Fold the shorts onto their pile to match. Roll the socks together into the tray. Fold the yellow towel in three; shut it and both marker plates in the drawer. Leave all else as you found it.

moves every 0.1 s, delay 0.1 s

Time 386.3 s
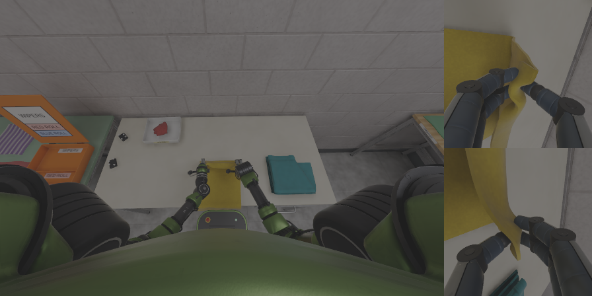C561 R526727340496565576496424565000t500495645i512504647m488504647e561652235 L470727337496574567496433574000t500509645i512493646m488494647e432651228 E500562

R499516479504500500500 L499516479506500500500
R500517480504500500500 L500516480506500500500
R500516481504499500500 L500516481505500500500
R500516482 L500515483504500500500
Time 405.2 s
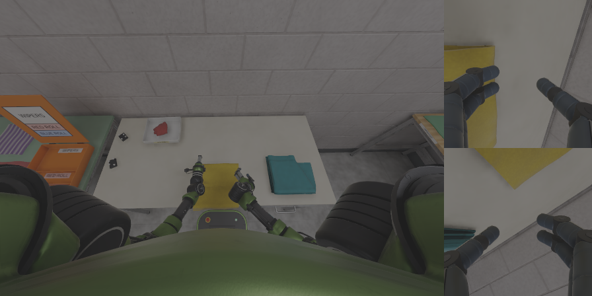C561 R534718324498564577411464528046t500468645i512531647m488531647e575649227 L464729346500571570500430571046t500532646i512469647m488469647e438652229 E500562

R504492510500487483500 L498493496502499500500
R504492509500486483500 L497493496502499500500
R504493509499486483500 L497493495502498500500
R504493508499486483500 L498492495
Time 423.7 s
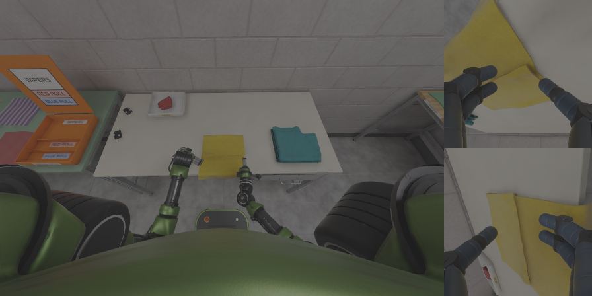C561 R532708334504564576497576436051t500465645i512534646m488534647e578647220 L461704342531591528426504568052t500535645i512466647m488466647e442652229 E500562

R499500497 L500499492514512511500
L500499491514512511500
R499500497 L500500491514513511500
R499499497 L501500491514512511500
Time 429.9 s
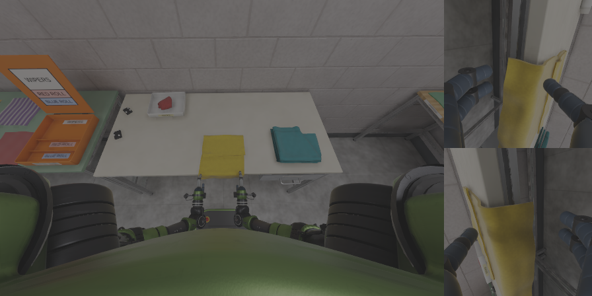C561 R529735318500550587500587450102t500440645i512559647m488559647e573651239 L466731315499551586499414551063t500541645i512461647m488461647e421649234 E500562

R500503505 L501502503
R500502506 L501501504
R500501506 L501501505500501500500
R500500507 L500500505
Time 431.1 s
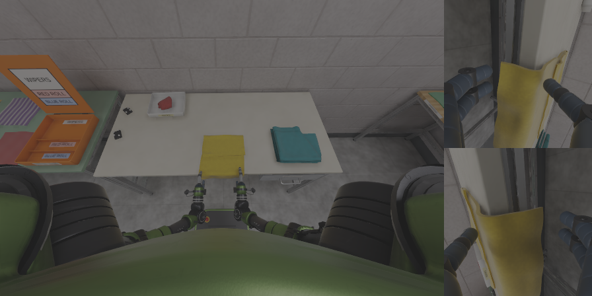C561 R529736325500550587501587450102t500440645i512559647m488559647e568652238 L467732321500551586500414551063t500541645i512461647m488461647e426650232 E500562

R500500506 L500499506
R500500506 L500499506
R501499507 L500499505
R501499507 L500499505
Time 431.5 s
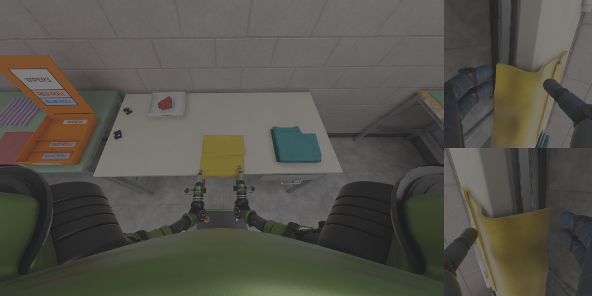C561 R529736327500550587500587450102t500440645i512559647m488559647e566652239 L467732323500551586500414551063t500541645i512461647m488461647e428651231 E500562

R501499506 L500499505
R500499506 L500499505
R500500506 L500500505
R500500507 L500500505
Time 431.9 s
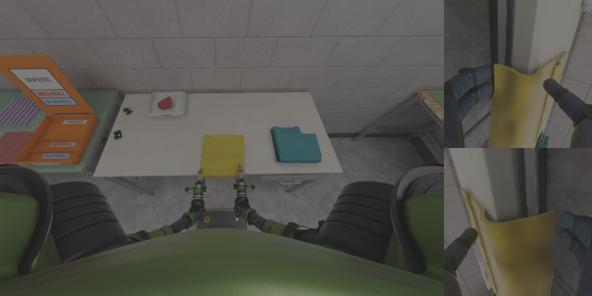C561 R529736330500550587500587450102t500440645i512559647m488559647e565653239 L466732325500551586500414551063t500541645i512461647m488461647e429651231 E500562

R500499505 L500499504
R500499503
hold
hold
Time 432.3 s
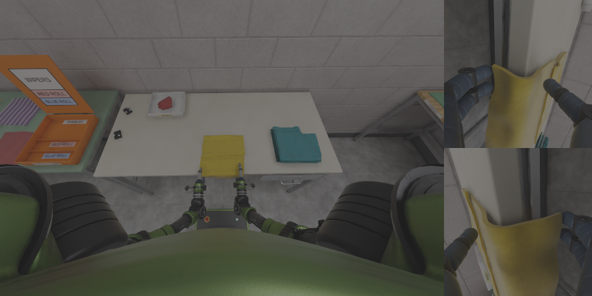C561 R529736331500550587500587450102t500440645i512559647m488559647e564653239 L466732326500551586500414551063t500541645i512461647m488461647e430651231 E500562

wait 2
L500500500
R500500502 L500500502
R500500504 L500500504
R500499506 L501500506501499500500
R500499506 L500500507
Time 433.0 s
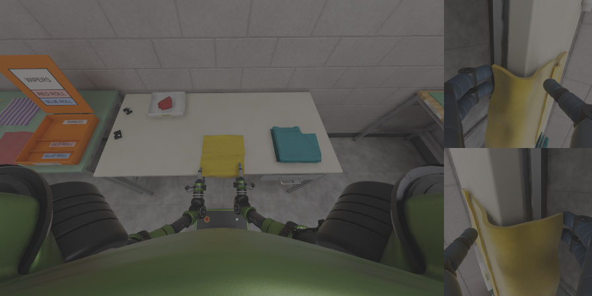C561 R529736332500550587501587450102t500440645i512559647m488559647e563653240 L466732327500551586500414551063t500541645i512461647m488461647e431651231 E500562

R500499505 L500500506
R500499503 L500500504
R500498500 L500498502
R500497497 L500496499
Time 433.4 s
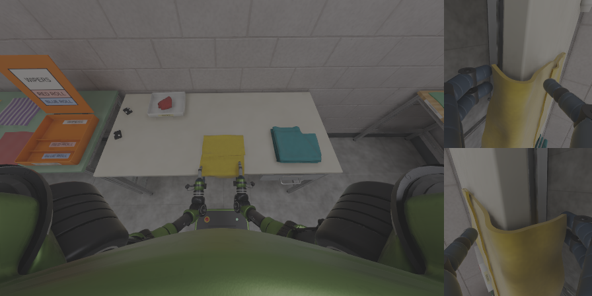C561 R529736334500550587501587450102t500440645i512559647m488559647e563653240 L467732329499550587500413550063t500541645i512461647m488461647e432651232 E500562

R500496494 L500495497
R500496493 L500496496
R501497493 L500497496
R500497494 L500497496
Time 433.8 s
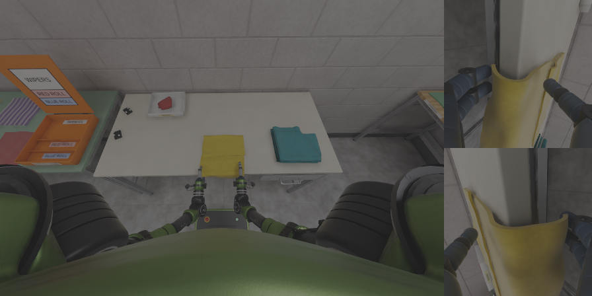C561 R529734332500550586501586450102t500440645i512559647m488559647e565653238 L466731328499550587500413550063t500541645i512461647m488461647e431651231 E500562

R500498493 L500498496
R500498493 L500498496
R501498492 L500498496
R500498493 L500498496
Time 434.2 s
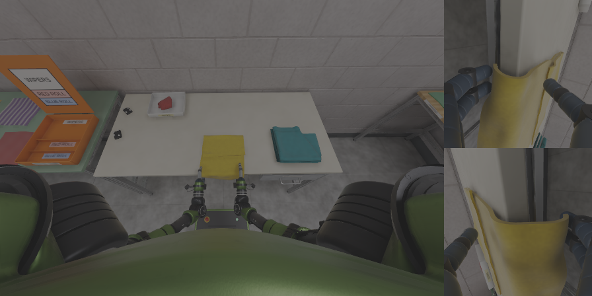C561 R529734330500550587500587450102t500440645i512559647m488559647e567652237 L466730327499550587500413550063t500541645i512461647m488461647e429651230 E500562

R500498493 L500498496
R500498493 L500498496
R500497493 L500498497
R500497493 L500498497
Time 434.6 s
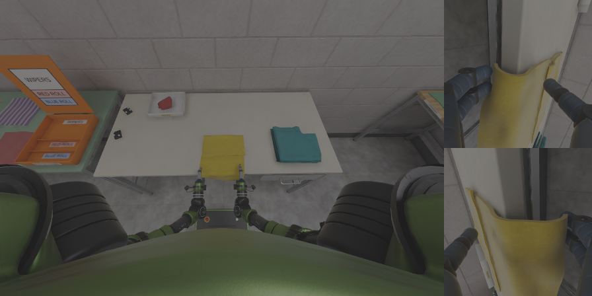C561 R529733327500550587500587450102t500440645i512559647m488559647e569652236 L466729326499550587499413550063t500541645i512461647m488461647e428650230 E500562

R500497494 L500497497
R500496494 L501497496
R500495494 L501497497
R500495494 L500497497
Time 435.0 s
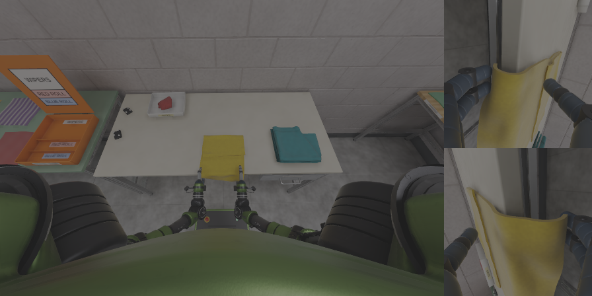C561 R529732325500550587500587450102t500440645i512559647m488559647e571651236 L467729325499550587500413550063t500541645i512461647m488461647e427650229 E500562

R500496494 L499497497
R500495495 L500497497
R500494495 L500497497
R500494495 L500497497
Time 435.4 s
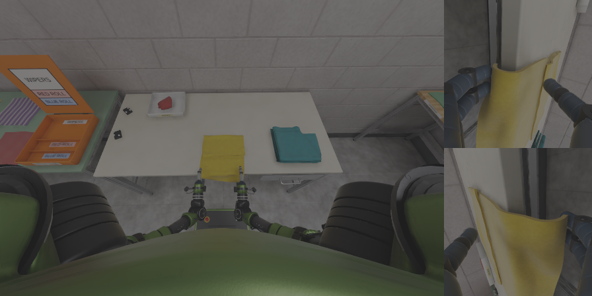C561 R529730323500550587500587450102t500440645i512559647m488559647e574651235 L466728324499550587500413550063t500541645i512461647m488461647e425650229 E500562

R500495495 L500497497
R500495495 L500497498
R500494496 L500497498
R500494496 L500497498
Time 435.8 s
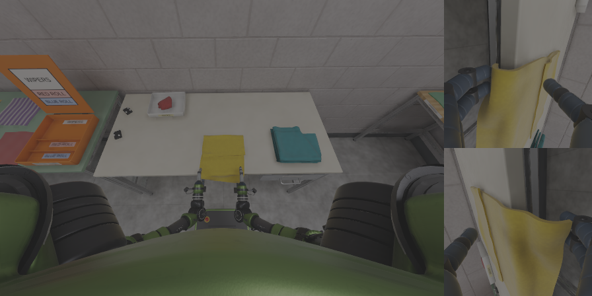C561 R529728322500550587501587450102t500440645i512559647m488559647e576650234 L466727323499550587499413550063t500541645i512461647m488461647e424649228 E500562

R500494496 L500496498
R500493496 L500496498
R500493496 L500496498
R500493497 L500497498
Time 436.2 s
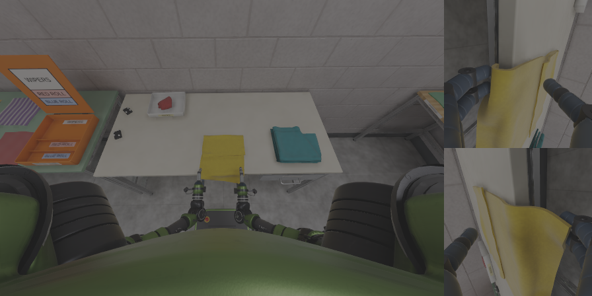C561 R529726321500550586501586450102t500440645i512559647m488559647e579649234 L466726322499550587500413550063t500541645i512461647m488461647e423649228 E500562

R500494497 L500497498
R500494497 L500497498
R500493497 L500496498
R500493497 L500496498
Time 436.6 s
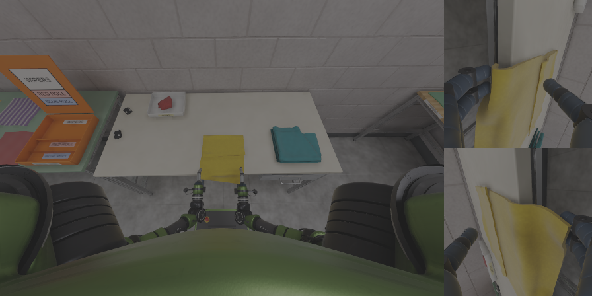C561 R529724320500550587500587450102t500440645i512559647m488559647e581649234 L466724322499550587499413550063t500541645i512461647m488461647e422648228 E500562

R500493497
R500493498 L500497499
R500493498 L500497499
R500493498 L500496499
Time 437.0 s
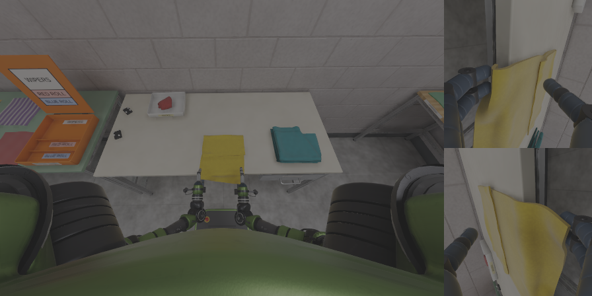C561 R529721319500550587500587450102t500440645i512559647m488559647e583648233 L466723321499550587500413550063t500541645i512461647m488461647e421648227 E500562

R500494498 L500496498
R500493498
R500493498 L500497499
R500493499 L500496500
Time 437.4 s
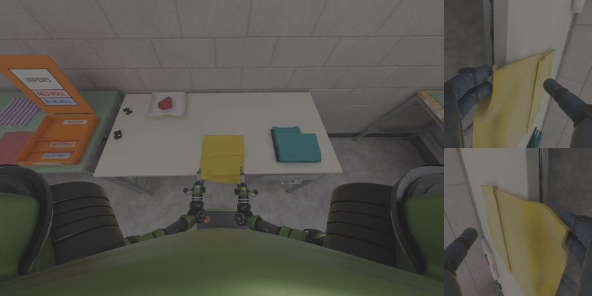C561 R529719318500550586500586450102t500440645i512559647m488559647e585647233 L466722321499550587500413550063t500541645i512461647m488461647e420648227 E500562

R500494499
R500496499 L500498499
hold
hold
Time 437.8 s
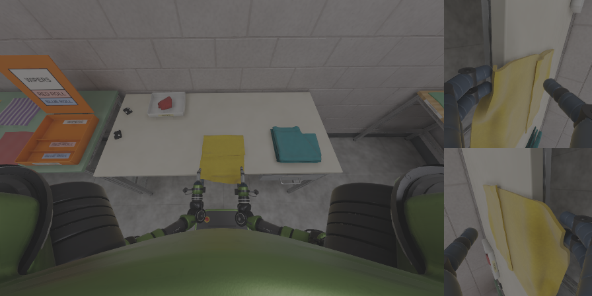C561 R529717318500550587500587450102t500440645i512559647m488559647e586647233 L466721321499550587500413550063t500541645i512461647m488461647e419648227 E500562

hold
R500500500 L500502497
R500501500501499501500 L500504495
R499502500 L500506494
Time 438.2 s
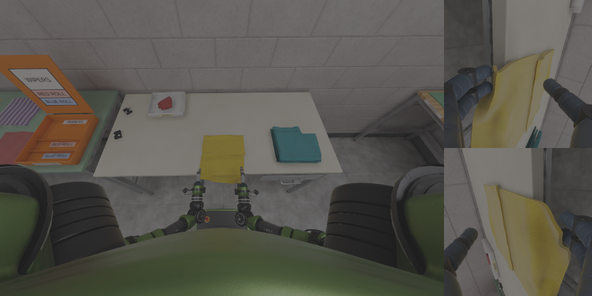C561 R529717318499550587500587450102t500440645i512559647m488559647e586647233 L466722320499550587500413550063t500541645i512461647m488461647e419648227 E500562

L500508495500501500500
R499502500 L500509496
R499502500 L500510496
R499503501 L500511497
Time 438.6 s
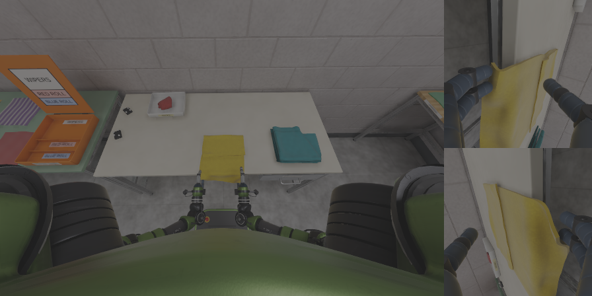C561 R528718318499549587500587451102t500440645i512559647m488559647e586647233 L467725319500550587500413550063t500541645i512461647m488461647e419648229 E500562

R498503501 L500511498
R498503501 L500511499
R498502501 L501510501
R498503501 L501509504
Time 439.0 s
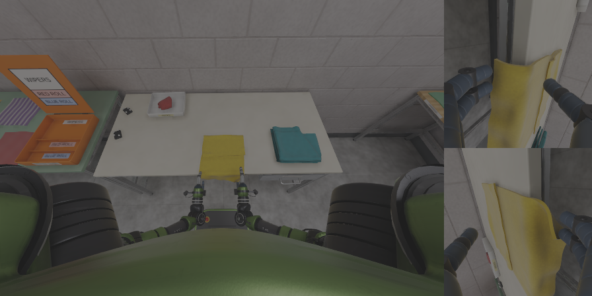C561 R528719318499549587500587451102t500440645i512559647m488559647e584648233 L467729318500550587500413550063t500541645i512461647m488461647e422649231 E500562

R497503502 L501508509
R497502503 L501505513
R498501504 L500503515
R498500505 L500501516
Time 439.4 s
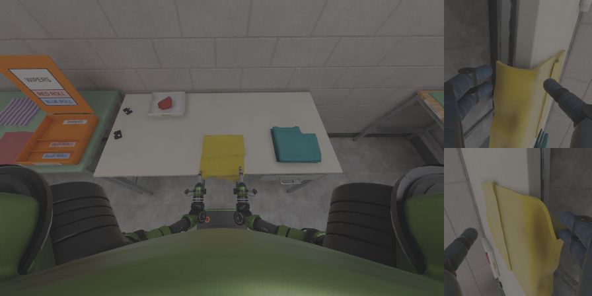C561 R527720319499549587500587451102t500440645i512559647m488559647e583648233 L467731322500550587500413550063t500541645i512461647m488461647e427650231 E500562

R498500506 L500500516
R499500506 L500499515
R499500506 L499499513
R500499506 L500498508
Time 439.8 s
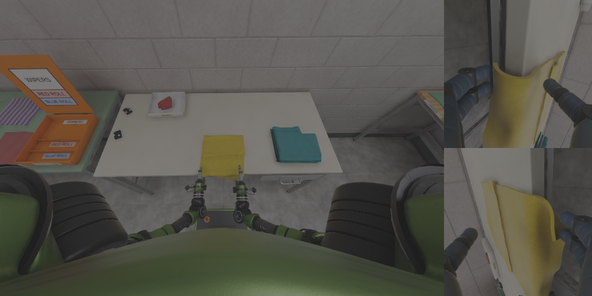C561 R526720322499549587500587451102t500440645i512559647m488559647e581649233 L467731328500550587500413550063t500541645i512461647m488461647e431651231 E500562

R499498506 L500495503
R500498505 L500492497
R500497503 L500489494
R500496501 L500488493
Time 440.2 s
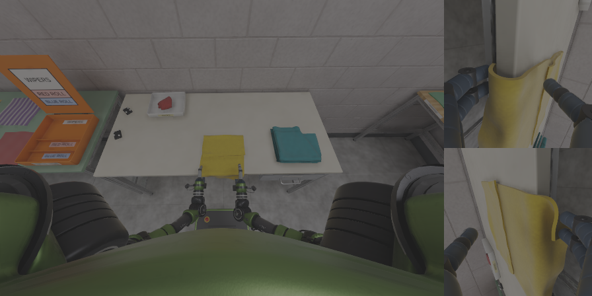C561 R526720324499549587500587451102t500440645i512559647m488559647e580649232 L467729328500550587500413550063t500541645i512461647m488461647e430651229 E500562

R501496500 L500489493
R501496499 L500489494
R501496499 L500490494
R500496499 L500491495
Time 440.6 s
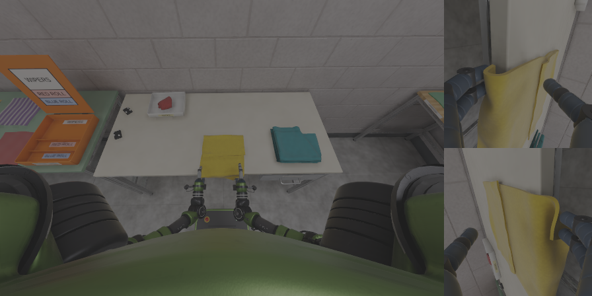C561 R526718324499549587500587451102t500440645i512559647m488559647e581649231 L467725326500550587500413550064t500541645i512460647m488459647e426649227 E500562

R500497499 L500491496
R501497498 L500490497
R501497498 L500491498
L500493499
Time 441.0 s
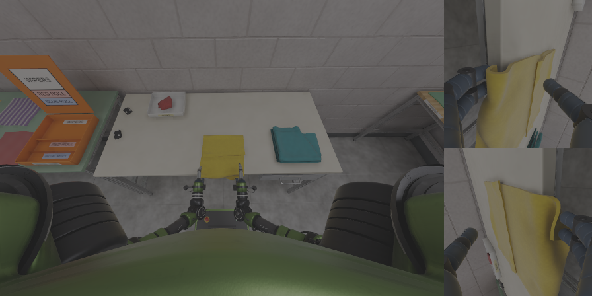C561 R527717323499549587500587451102t500440645i512559647m488559647e582648231 L467722325500550587500413550064t500541645i512460647m488460647e423648226 E500562

hold
hold
hold
hold
